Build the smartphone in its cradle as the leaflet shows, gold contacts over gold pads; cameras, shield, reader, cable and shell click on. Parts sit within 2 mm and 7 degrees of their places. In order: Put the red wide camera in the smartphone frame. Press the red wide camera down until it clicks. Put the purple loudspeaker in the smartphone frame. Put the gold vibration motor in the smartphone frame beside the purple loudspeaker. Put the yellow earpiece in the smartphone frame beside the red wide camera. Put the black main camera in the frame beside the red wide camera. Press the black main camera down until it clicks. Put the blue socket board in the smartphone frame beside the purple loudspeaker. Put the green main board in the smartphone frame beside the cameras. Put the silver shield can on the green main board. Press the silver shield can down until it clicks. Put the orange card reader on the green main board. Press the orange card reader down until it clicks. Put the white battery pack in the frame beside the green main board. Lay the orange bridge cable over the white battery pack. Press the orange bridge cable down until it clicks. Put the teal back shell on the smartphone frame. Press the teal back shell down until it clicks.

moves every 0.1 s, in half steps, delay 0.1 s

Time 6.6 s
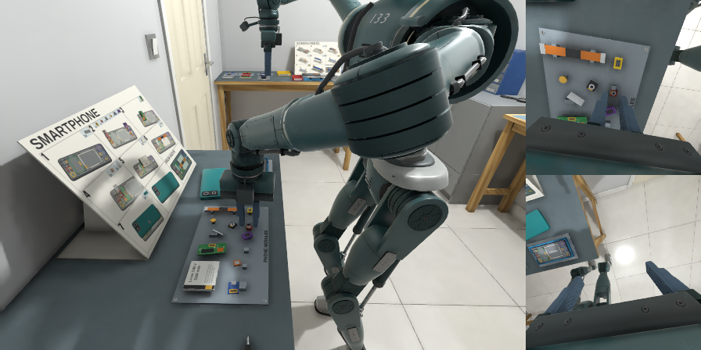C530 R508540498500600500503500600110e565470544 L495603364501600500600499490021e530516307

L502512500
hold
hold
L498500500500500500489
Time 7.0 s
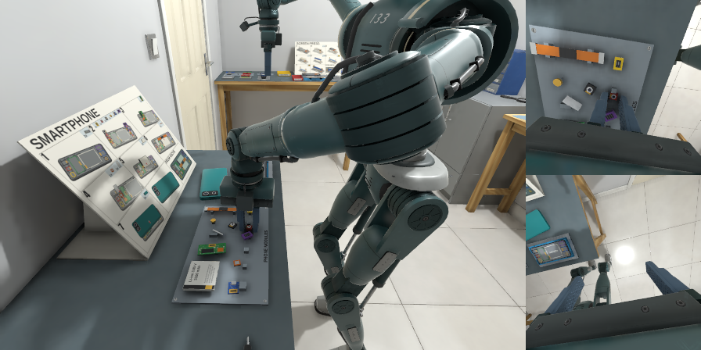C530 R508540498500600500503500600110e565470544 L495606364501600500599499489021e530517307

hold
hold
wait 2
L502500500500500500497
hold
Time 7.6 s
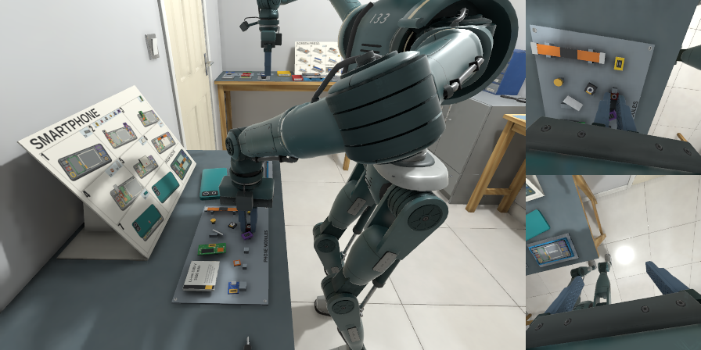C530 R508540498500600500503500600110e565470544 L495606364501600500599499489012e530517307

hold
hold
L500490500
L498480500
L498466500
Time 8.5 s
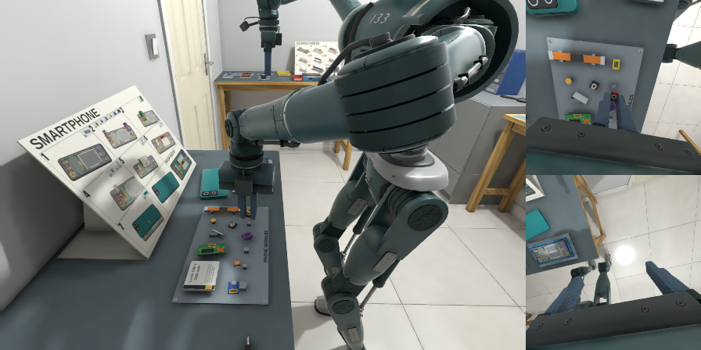C530 R508540498500600500503500600110e565470544 L495596368501600500598499478012e530514307

L501492572500564500500
L499498578500570500500e447494554
L499500580500570500500
L499500580500570502500
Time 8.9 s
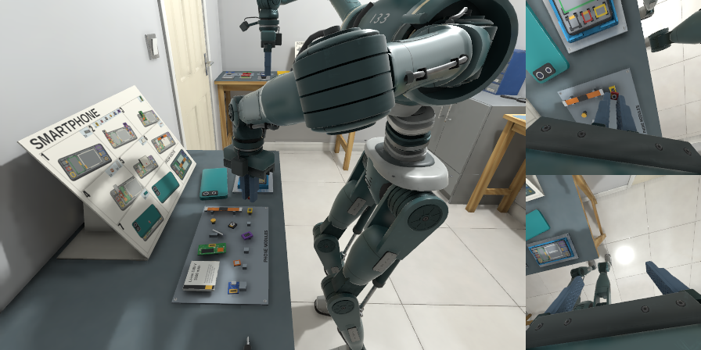C530 R508540498500600500503500600110e565470544 L495595383501600500576499435012e519513318

L501502580500572502500
L501500580500572500500
L501500580500570500500
L499500578502570500500
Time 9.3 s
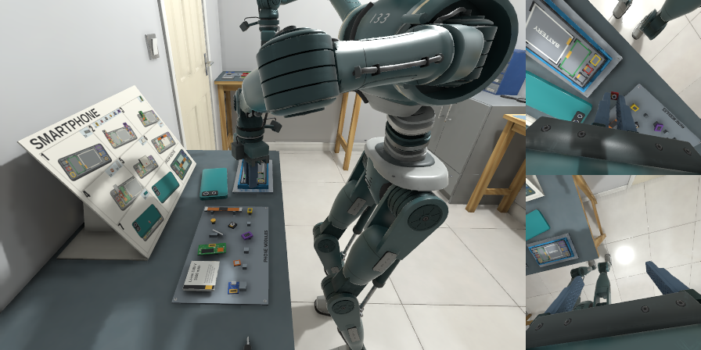C530 R508540498500600500503500600110e565470544 L495595400500600499535499406012e511514332

L500504574502568500500
L501516553500550500500
L501526531500528500500
L499520512
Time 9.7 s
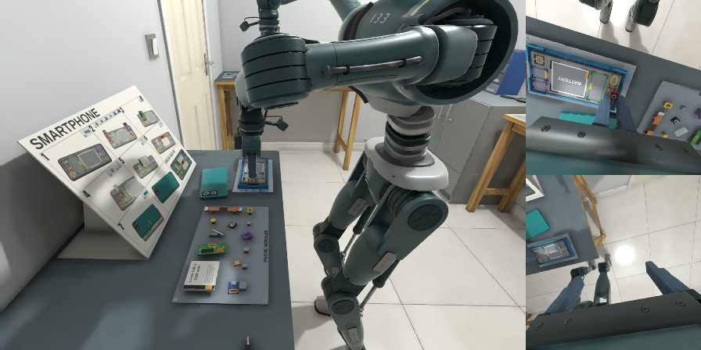C530 R508540498500600500503500600110e565470544 L495598411500600500499500400012e506516342

hold
hold
hold
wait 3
L498508500500502498500
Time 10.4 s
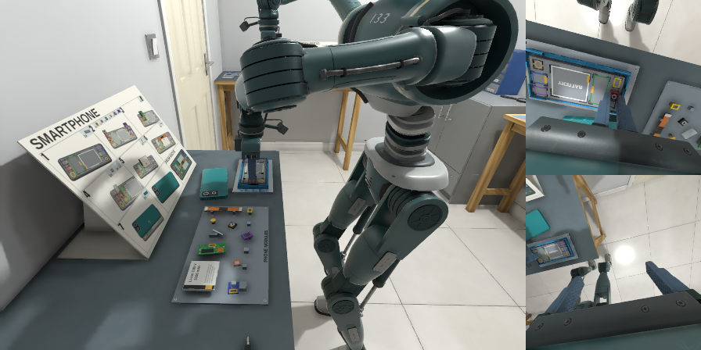C530 R508540498500600500503500600110e565470544 L495599412500600500498500400012e506516343

L496514499501502496500
L496514499
L498508500
hold
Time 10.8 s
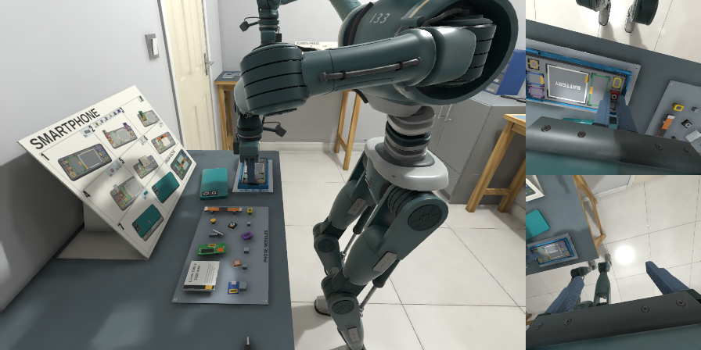C530 R508540498500600500503500600110e565470544 L495601412502600500497500400012e506518343

hold
hold
L500502500500500500504
hold
hold
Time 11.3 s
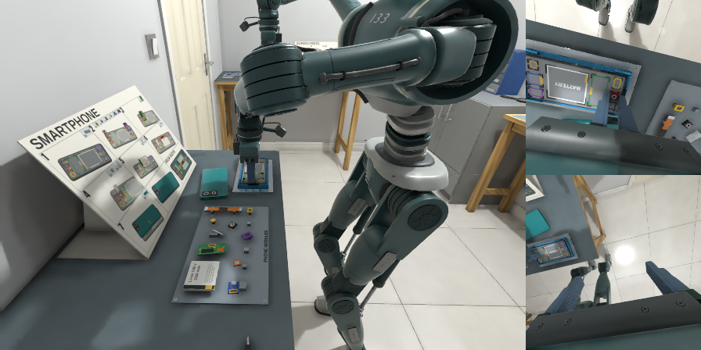C530 R508540498500600500503500600110e565470544 L495601412502600500497500400016e506518343

hold
L500498500
L500494500
L500490500
L506492499500498502500
L510496500499498504500e498486502
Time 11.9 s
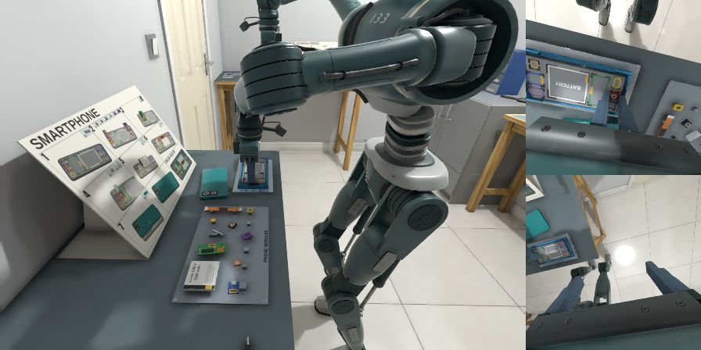C530 R508540498500600500503500600110e565470544 L495600412502600500497500400016e506517343

Le497488503
hold
hold
L500500498500500500494
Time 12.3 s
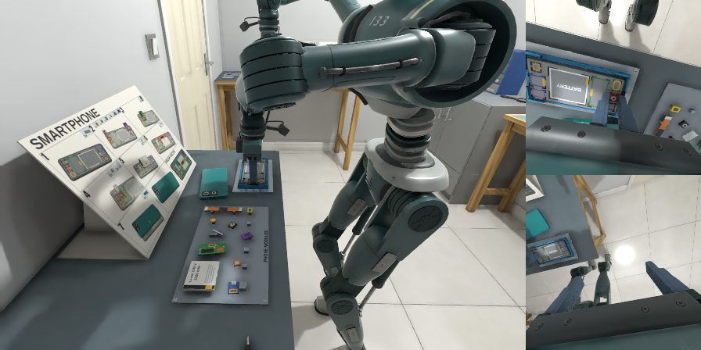C530 R508540498500600500503500600110e565471544 L496600412500600500498500400016e506516343

hold
hold
hold
hold
L500504500
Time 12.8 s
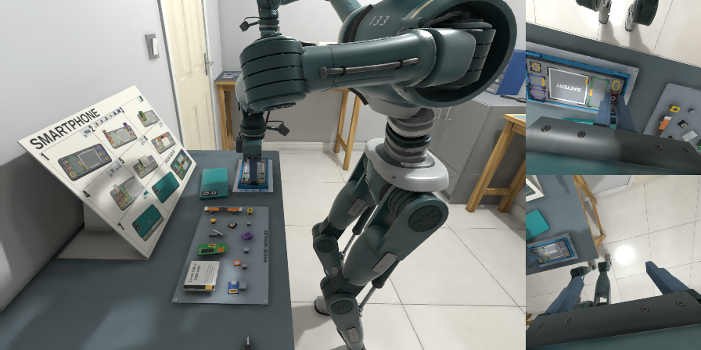C530 R508540498500600500503500600110e565471544 L496600412500600500498500400010e506516343

L500510500
L500514500
L500518502
L500524500
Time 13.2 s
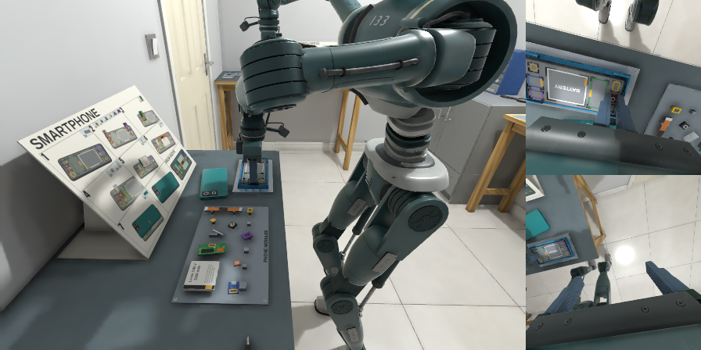C530 R508540498500600500503500600110e565471544 L496601412500600500498500400010e506517343

L500528500
L500530500
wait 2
L500508500
L501486496
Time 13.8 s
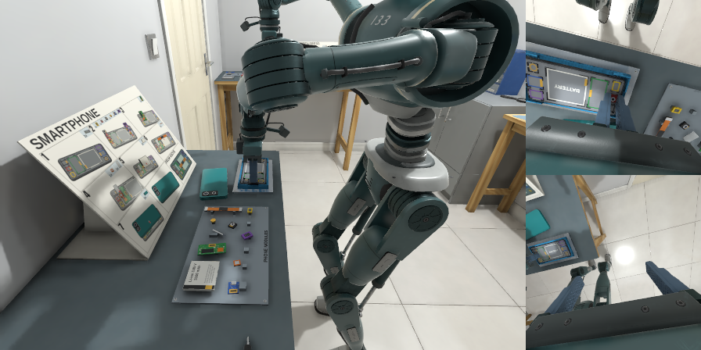C530 R508540498500600500503500600110e565471544 L496601412500600500498500400010e506517343

L499468475500492500500
L499460449500484500514
L497474418500476500500
L496492395500468500500
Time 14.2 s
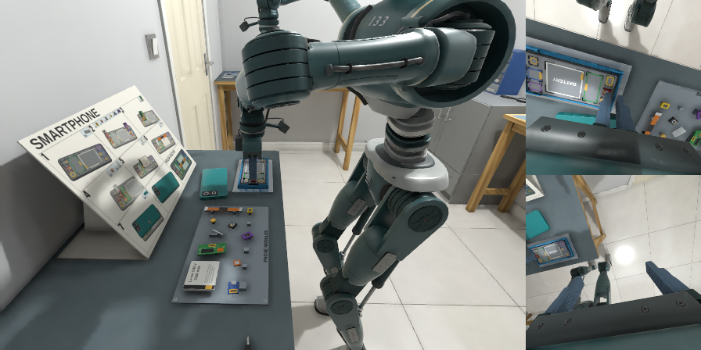C530 R508540498500600499503501600110e565471544 L496595405500600500505500400017e510513333

L497500383500464500500
L497500383500464498500
L497500383500464498500e568492414
L496502385500466500500e570492423
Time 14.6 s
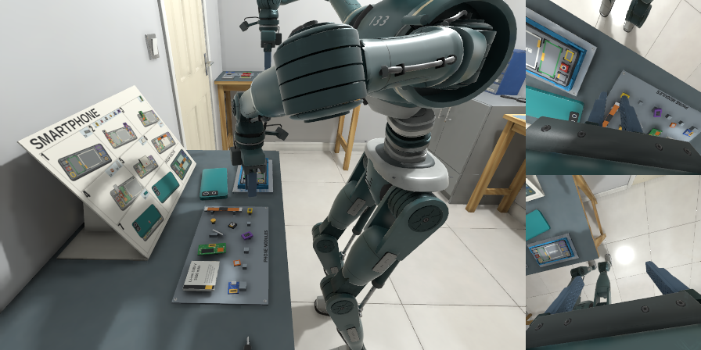C530 R508540498500600499503501600110e565471544 L495595380501600500531500405024e523512314

L498504389498466500500e570496433
L497510399498468500500e563502446
L498526434498480500500e537506471
L499538469500492500500
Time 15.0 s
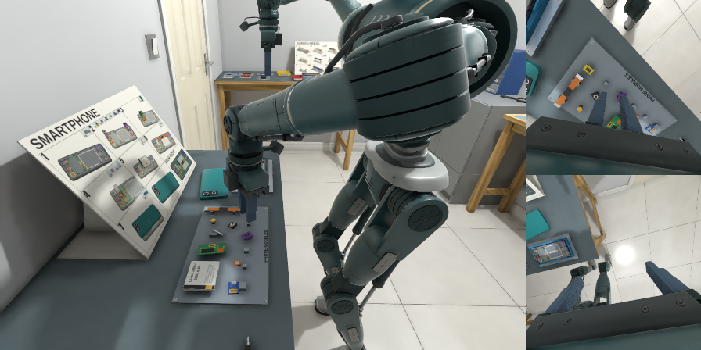C530 R508540498500600500503500600110e565471544 L495596361501600500550500413024e533511304

L499530494
hold
hold
L500500500
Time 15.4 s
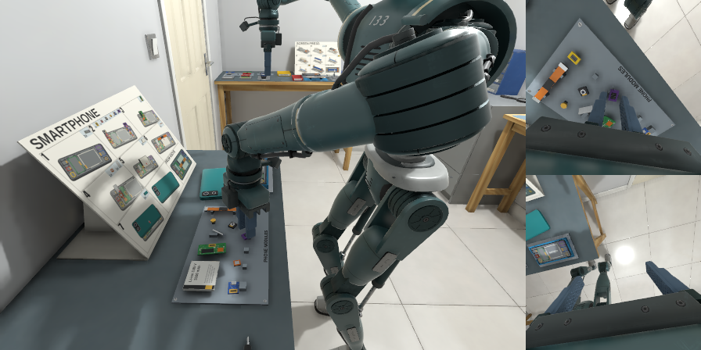C530 R508540498500600500503500600110e565471544 L494601357501600500553500415024e535513303

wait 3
L500506500
L500512500
L500516500
L500514500
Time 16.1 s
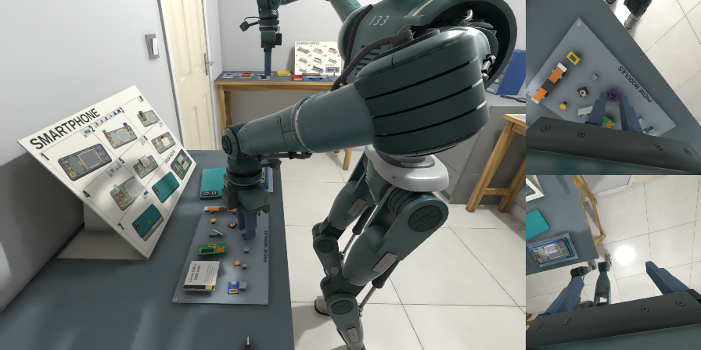C530 R508540498500600500503500600110e565471544 L494602357501600500553500415024e535513303

L500508500500498500500
hold
hold
L500500500500500500488
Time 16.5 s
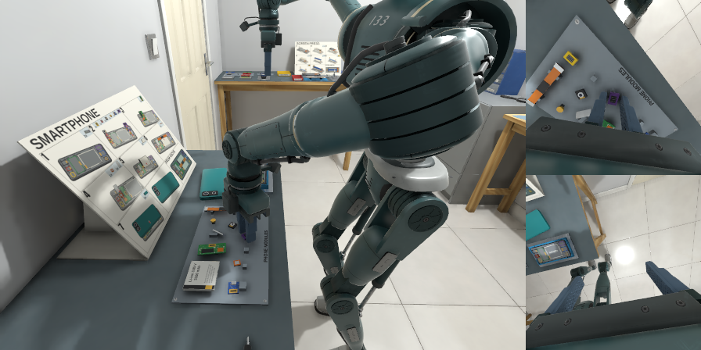C530 R508540498500600500503500600110e565471544 L495604357501600500554500416024e534514303

hold
hold
hold
hold
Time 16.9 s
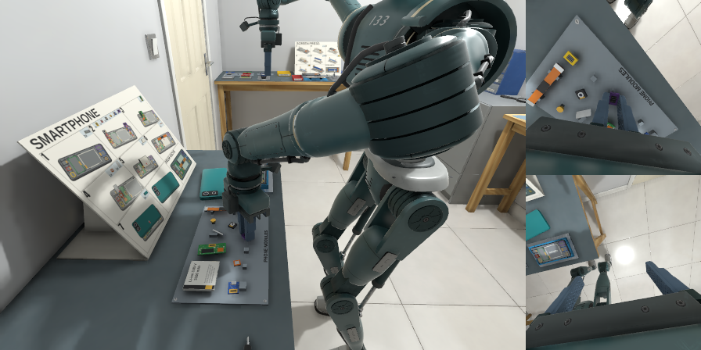C530 R508540498500600500503500600110e565471544 L495604357501600500554499416015e534514303

L500500500500500500496
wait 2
L500490500
L500478500
L499462506
L500454518500498500500
L498464555500484500500
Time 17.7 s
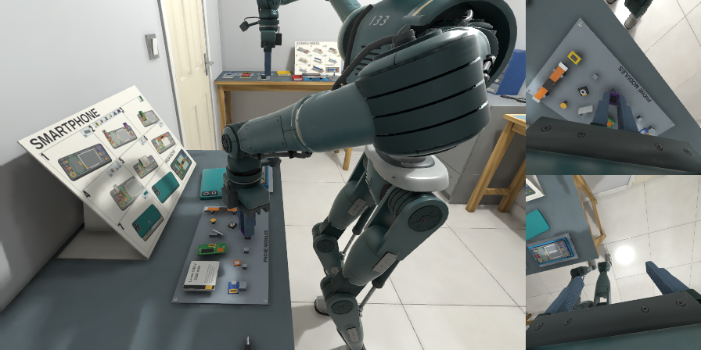C530 R508540498500600500503500600110e565471544 L494599358501600500554500416015e535512303

L495482591500468500500e438496550
L496496614500462498500e422500569
L493498617500462500500e422502577
L495500618500462500500
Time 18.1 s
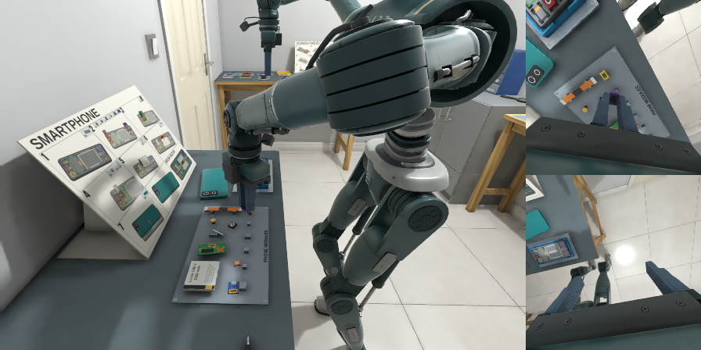C530 R508540498500600500503500600110e565471544 L494595373501600500568499427015e525511311

L495500618502462500500
L495500618502462500500
L495500618500462500500
L495500618500462500500
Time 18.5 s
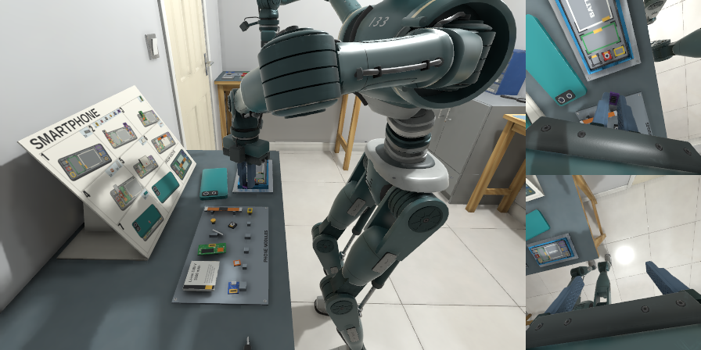C530 R508540498500600500503500600110e565471544 L493595401501600500587499451015e509515335

L495500616500462502500
L495500616500462502500
L493500615502462502500
L494500613502462500500e491512609
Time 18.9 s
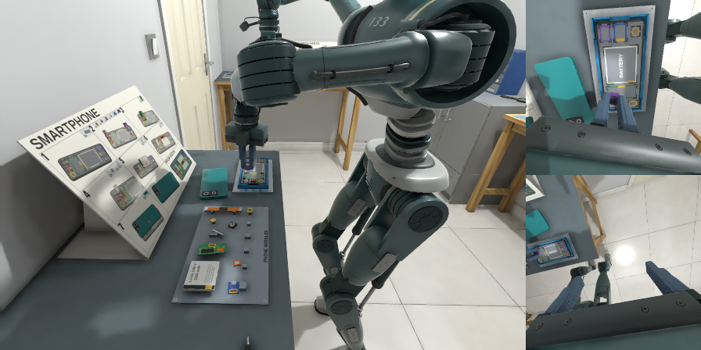C530 R508540498500600500503500600110e565471544 L491595425501600499597499476015e503518358

L495504607502466500500e498510604
L496518575500476500500
L500534539500488500500
L499526514
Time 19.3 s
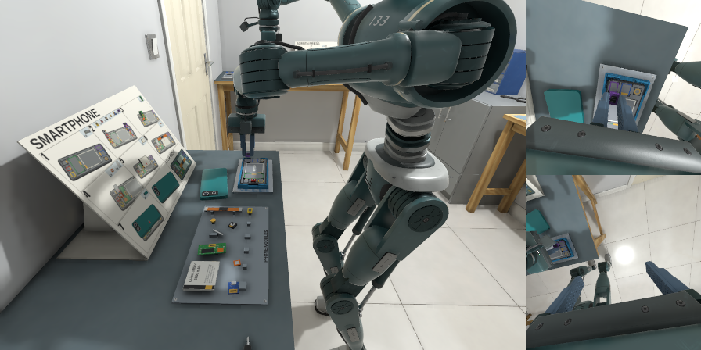C530 R508540498500600500503500600110e565471544 L491598444501600499600499497015e504522374

L499512504502498502500
hold
L500500498500500500500
hold
